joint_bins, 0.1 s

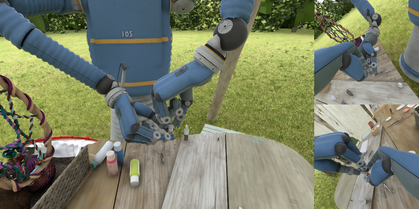R joints 88 14 46 108 -16 47 29, 585 176 124, 3 92 -40, 95 -15 -28, 0, tips 19 59 195, 32 97 200, 11 72 102, -18 68 91. L joints 125 18 12 101 34 -32 -122, 592 181 170, -3 0 -100, -9 100 0, 1, tips 30 -55 198, 30 -92 200, 11 -72 101, -19 -68 90. Torso joints 320. Camera 1086 128 491, -89 2 -46, 3 100 -2

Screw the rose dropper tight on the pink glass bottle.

128 128 128 128 128 128 128 0 128 128 128 128 128 128 128 128 128 128 128 128 126 126 128 124 124 122 127 0 128 128 128 128 128 128 128 128 128 128 128 128 128
